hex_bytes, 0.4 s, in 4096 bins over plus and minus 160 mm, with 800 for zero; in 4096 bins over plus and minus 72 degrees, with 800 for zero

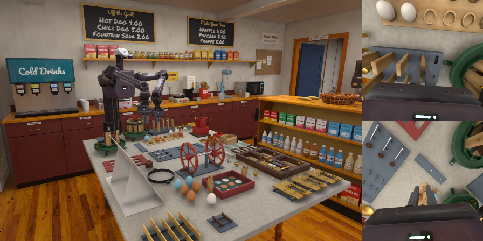R -286 401 1729, 0 100 0, -97 0 23, 18. L -232 503 2135, 0 100 0, -80 0 -60, 10. Base. Camera 621, 0 22 98, 100 1 0

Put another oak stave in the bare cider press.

6578628377FE7FD799BD07FF80161F800800800FFF800800800
